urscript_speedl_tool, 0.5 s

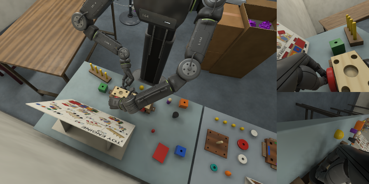R -43 769 431, -46 47 -76, 88 34 -32, 0, tips 14 34 103, 16 42 105, 6 37 55, -8 34 50, -18 34 45. L -84 765 328, 3 94 34, 99 0 -11, 0, tips 11 -41 103, 17 -46 106, 6 -38 53, -8 -36 47, -18 -35 43. Base. Camera 801, 5 89 46, 100 -6 0

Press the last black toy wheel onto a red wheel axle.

speedl(in_tool([-0.005, 0.000, 0.016, 0.00, 0.00, 0.00]), a=5) # right
rq_move(255) # right
set_thumb([0.001, 0.002, -0.002]) # right
set_index([0.002, 0.001, 0.000]) # right
set_middle([0.000, 0.001, -0.002]) # right
set_ring([-0.001, 0.003, -0.005]) # right
set_little([0.000, 0.001, -0.002]) # right
speedl(in_tool([0.010, 0.002, 0.007, 0.00, 0.00, 0.00]), a=5) # left
rq_move(253) # left
set_thumb([-0.001, 0.007, 0.003]) # left
set_index([-0.001, -0.006, 0.002]) # left
set_middle([0.000, 0.000, -0.002]) # left
set_ring([0.000, -0.001, -0.003]) # left
set_little([-0.001, -0.002, -0.001]) # left
set_base([0.000, 0.000, 0.000])
